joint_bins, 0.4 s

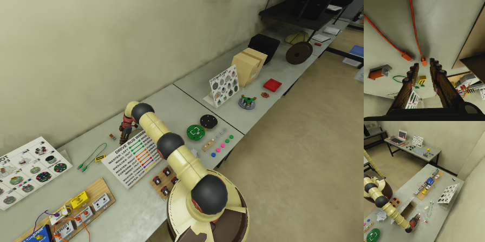R joints 4 84 -5 58 42 61 -115, 766 110 49, -11 59 -80, -98 5 17, 31. Torso joints 353. Base. Camera 37 140 1077, 43 -42 -80, -69 -72 1

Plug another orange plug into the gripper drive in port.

128 140 125 112 124 141 126 60 128 128 128 128
